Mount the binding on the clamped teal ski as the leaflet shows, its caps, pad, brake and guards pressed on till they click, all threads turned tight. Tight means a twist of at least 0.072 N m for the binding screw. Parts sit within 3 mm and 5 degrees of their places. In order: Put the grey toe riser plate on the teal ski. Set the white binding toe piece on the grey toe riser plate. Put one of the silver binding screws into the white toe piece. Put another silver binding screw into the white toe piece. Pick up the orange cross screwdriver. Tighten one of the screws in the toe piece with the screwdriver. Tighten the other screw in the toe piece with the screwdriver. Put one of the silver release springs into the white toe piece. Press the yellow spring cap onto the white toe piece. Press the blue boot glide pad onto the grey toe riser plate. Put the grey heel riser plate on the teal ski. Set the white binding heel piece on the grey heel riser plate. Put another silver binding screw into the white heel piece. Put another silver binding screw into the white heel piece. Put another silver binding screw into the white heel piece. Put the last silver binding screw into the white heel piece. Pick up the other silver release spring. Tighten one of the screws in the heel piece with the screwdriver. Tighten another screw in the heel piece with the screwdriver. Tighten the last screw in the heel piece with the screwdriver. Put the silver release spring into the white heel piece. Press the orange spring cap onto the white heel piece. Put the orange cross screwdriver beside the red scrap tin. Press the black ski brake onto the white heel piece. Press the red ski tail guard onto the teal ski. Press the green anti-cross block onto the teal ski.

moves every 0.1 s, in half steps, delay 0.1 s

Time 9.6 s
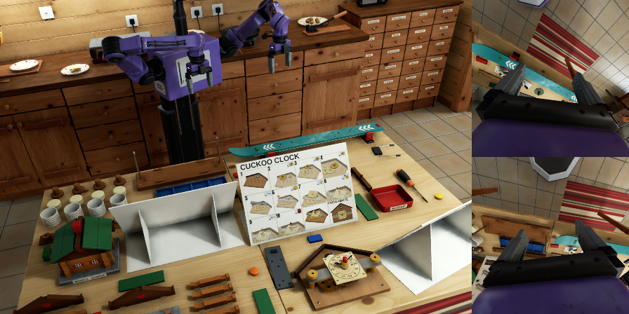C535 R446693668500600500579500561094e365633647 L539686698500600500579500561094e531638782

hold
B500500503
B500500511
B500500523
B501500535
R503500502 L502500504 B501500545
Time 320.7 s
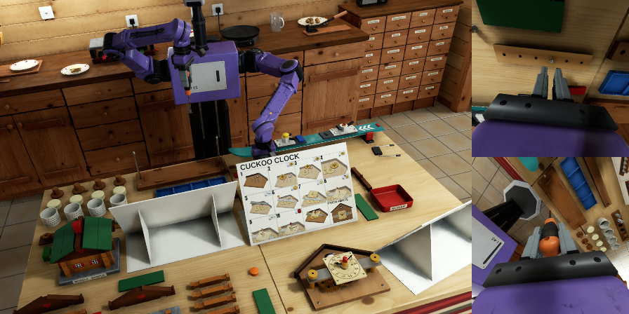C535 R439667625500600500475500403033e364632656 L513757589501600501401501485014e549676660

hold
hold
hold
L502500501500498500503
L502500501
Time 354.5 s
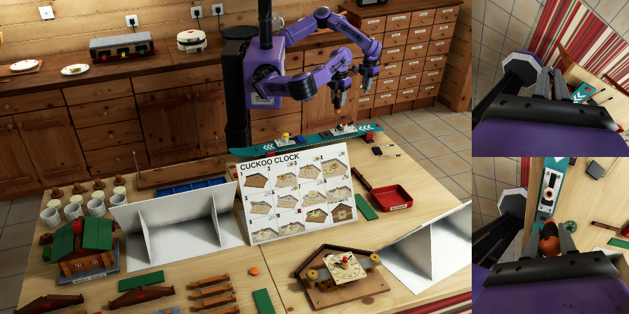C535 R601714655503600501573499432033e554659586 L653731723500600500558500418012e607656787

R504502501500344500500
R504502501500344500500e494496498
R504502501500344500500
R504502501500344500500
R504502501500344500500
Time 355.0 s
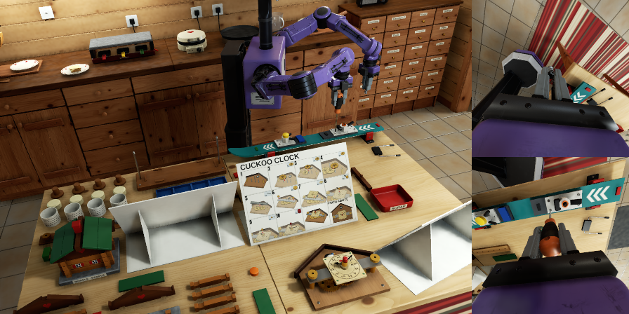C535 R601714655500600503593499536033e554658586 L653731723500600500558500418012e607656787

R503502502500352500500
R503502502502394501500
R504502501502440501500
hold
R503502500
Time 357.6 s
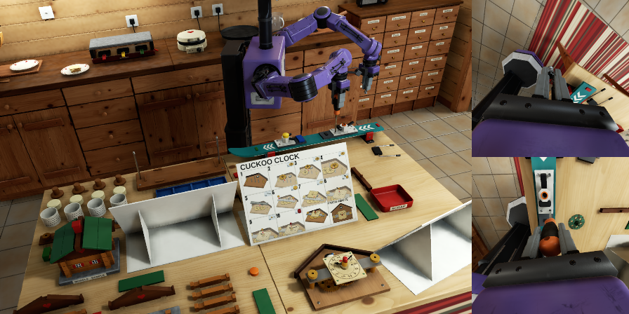C535 R601716655503600500531499405033e555660585 L653731723500600500558500418012e607656787

R504508501500658500500
R504508501500658500500
R504508501500658500500
R504508501500658500500
R506508499500658500500
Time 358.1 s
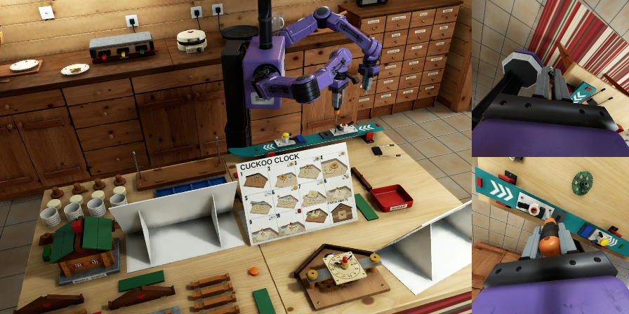C535 R601716656502600497428500431033e557662586 L653731723500600500558500418012e607656787

R506508499500658500500
R506504499500658500500
R506500499500648500500
R506494499500606500500
R504490498500550500500
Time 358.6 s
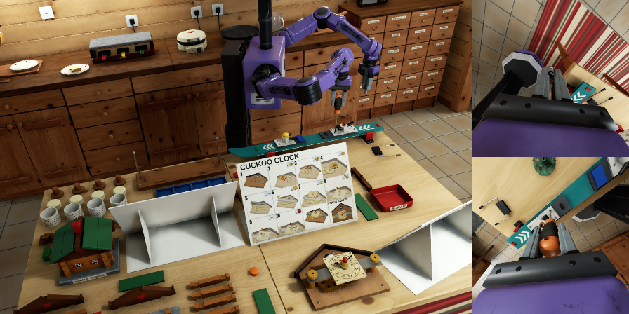C535 R601716656499600498405500532033e559664587 L653731723500600500558500418012e607656787

R503490500500472500500
R500494500500408500500e488492496
R500500500499368502500
R500502500500352500500
R501502498500346500500
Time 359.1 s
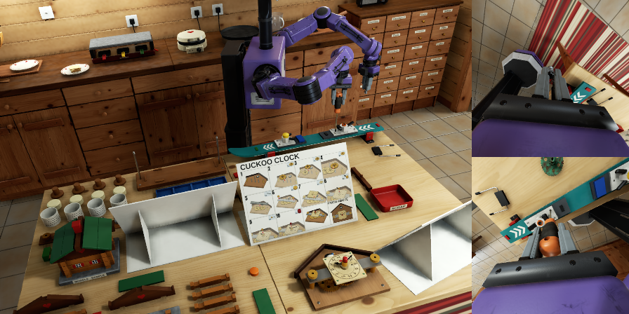C535 R601714656500600497400500495033e559664587 L653731723500600500558500418012e607656787

R501502498500344500500
R501500498500344500500
R503502500500344500500
R503502500500344500500
R504502498500344500500
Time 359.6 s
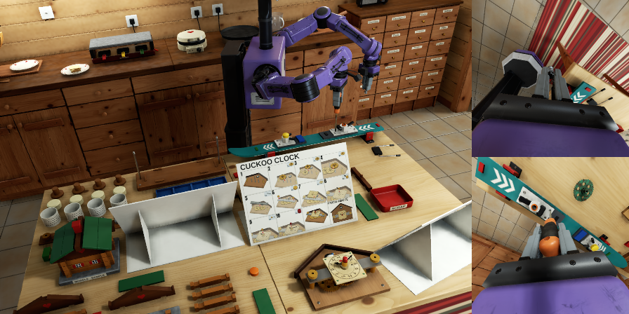C535 R601714655503600498460500408033e556661586 L653731723500600500558500418012e607656787

R504502498500344500500
R504502498500344500500
R504502498500344500500e483498492
R504502498500344500500
R504502498500344500500
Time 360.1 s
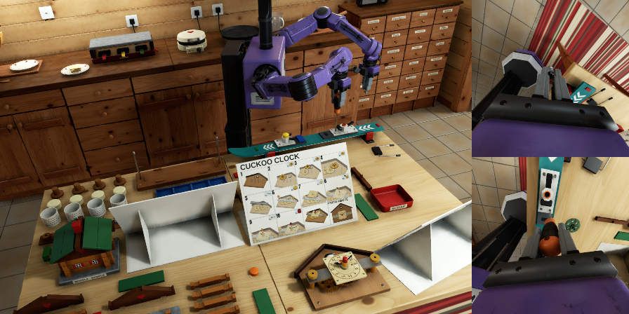C535 R601714655503600501565499424033e554660586 L653731723500600500558500418012e607656787

R506502499500344500500
R504502501500344500500
R504500501500344500500
R504502501500344500500
R504502501500344500500
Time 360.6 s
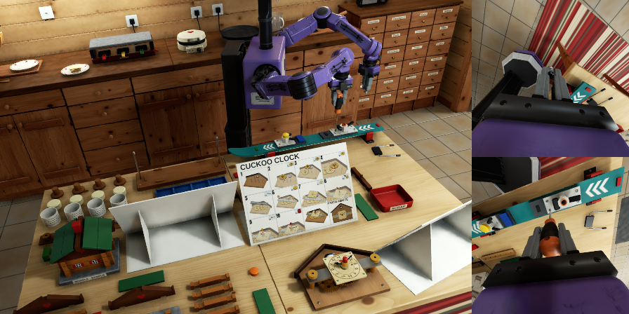C535 R601714655500600503597499525033e554658586 L653731723500600500558500418012e607656787

R504502501500344500500
R503502502499352502500e499490504
R503502502499392502500
hold
hold
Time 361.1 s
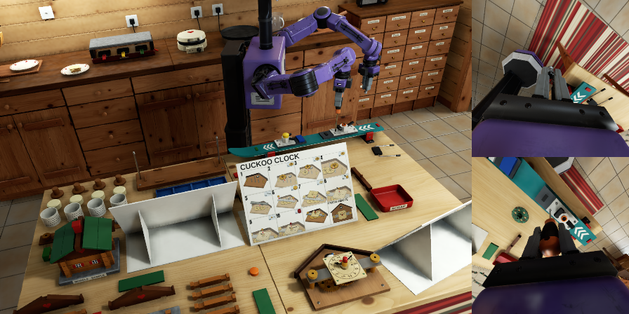C535 R602714655498600501534499594033e555656587 L653731723500600500558500418012e607656787

hold
R503502500500498500500
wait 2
R503504500
R502506501
R502512501
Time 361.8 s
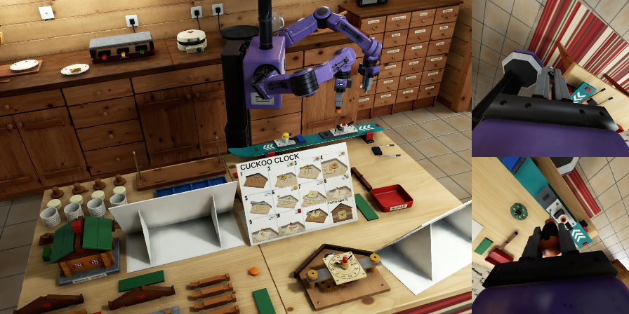C535 R602714655498600501528500596033e555656588 L653731723500600500558500418012e607656787

R504516501500508500500
R503514500502548501500
R504510498502596501500
R502506497500632500500
R501506498500650500500
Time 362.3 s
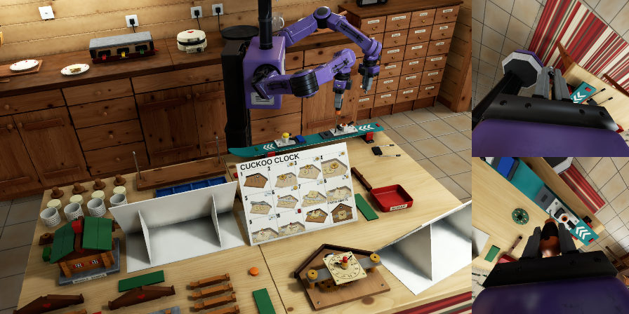C535 R602716655498600502549500587033e555657587 L653731723500600500558500418012e607656787

R501506498500656500500
R501508498500656500500
R501508498500656500500e487514488
R501508498501652498500e487516488
R503508500501624498500
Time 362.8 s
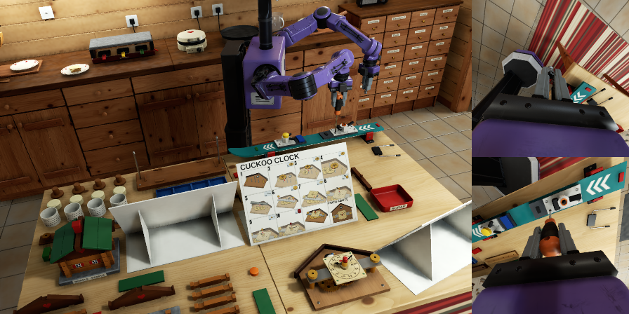C535 R601716655501600503599499487033e554660586 L653731723500600500558500418012e607656787

R503508500503594500500 L504504498
R503508500500568500500
R503508500500558500500
R503508500500554500500
R503508500500558500500
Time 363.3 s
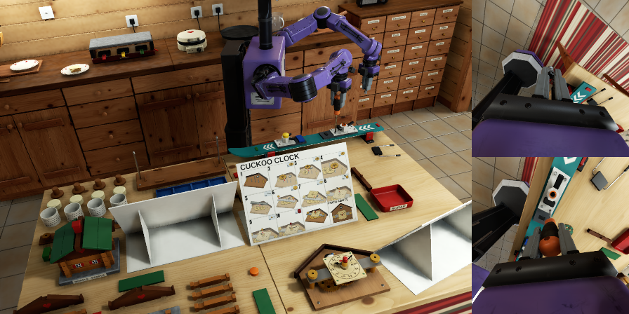C535 R601716655503600502573499432033e554661585 L653731723500600500558500418012e607656787

R503508500502586501500
R504508501502618501500
R504508501500642500500
R503508502500652500500
R504508501500656500500e504512498
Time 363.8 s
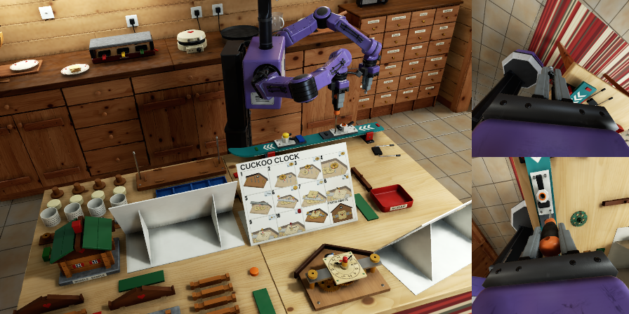C535 R601716655503600500519499402033e555661586 L653731723500600500558500418012e607656787

R504508501500656500500
R504508501500658500500
R504508501500658500500
R504508501500658500500
R506508499500658500500
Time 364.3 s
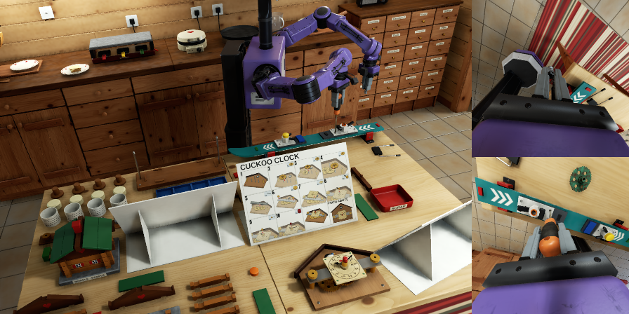C535 R601716656502600497420499439033e558663586 L653731723500600500558500418012e607656787

R506504499500658500500
R506500499502648501500
R506494499502606501500
R503490500500554500500
R503490500500504500500
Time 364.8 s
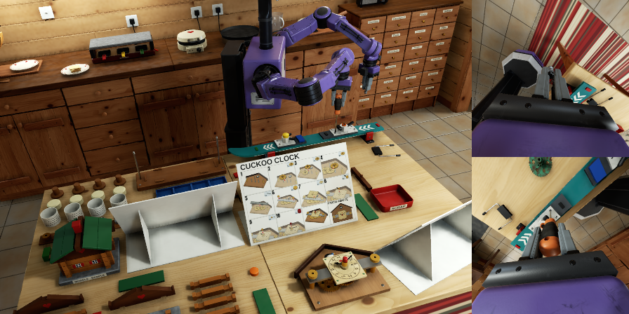C535 R602716656498600498408499538033e559665587 L653731723500600500558500418012e607656787

R502494501500474500500
R503500500500456500500
R503502500500450500500
R503502500500448500500
R502502501500444500500
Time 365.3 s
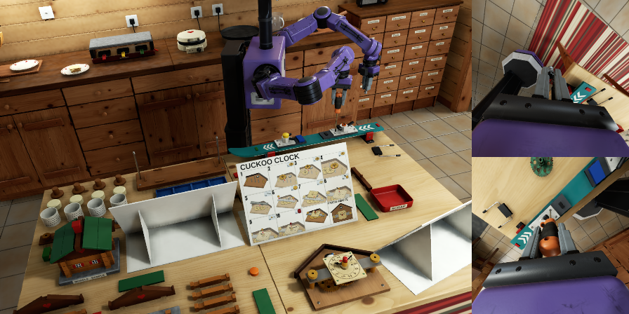C535 R602715656499600497404500527033e559664587 L653731723500600500558500418012e607656787

R500502500500416500500e488498493
R500502500500384500500
R501502498500360500500
R502502497500350500500
R502502497500346500500
